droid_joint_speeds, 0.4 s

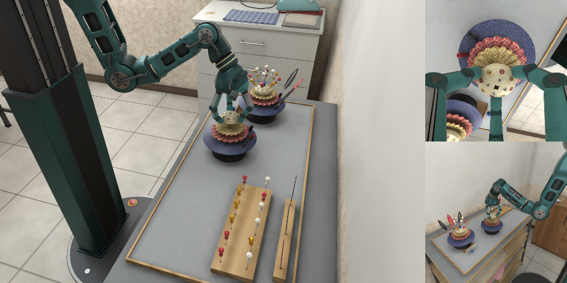R joints -17 6 115 -18 -85 -156, 452 77 149, 1 -1 -100, -98 20 -1, 49, tips 0 -32 152, 29 17 152, -29 17 152. Torso joints 792. Base. Camera 638 -674 675, -24 74 -63, 95 30 -1

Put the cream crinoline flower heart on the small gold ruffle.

[0.00, -0.01, -0.02, 0.00, 0.03, 0.01, 0.77, 0.000, 0.000, 0.000, 0.000, 0.000, 0.000, 0.000, 0.000, 0.000, 0.000, 0.000, 0.000, 0.000]
